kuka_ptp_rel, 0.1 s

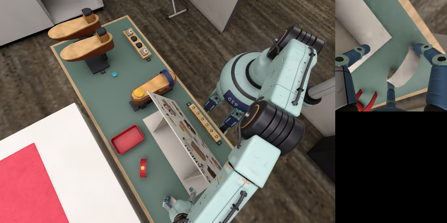R joints -6 69 44 0 78 3, 615 68 42, -26 -2 -97, 96 4 -26, 99, tips 0 -56 147, 51 29 147, -51 28 146. Torso joints 315. Base. Camera 594 -98 746, -31 -17 -94, -65 75 7

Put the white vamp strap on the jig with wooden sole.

GRIP(80.8)
SET_thumb({thumb_x 0.0, thumb_y -2.8, thumb_z 0.1})
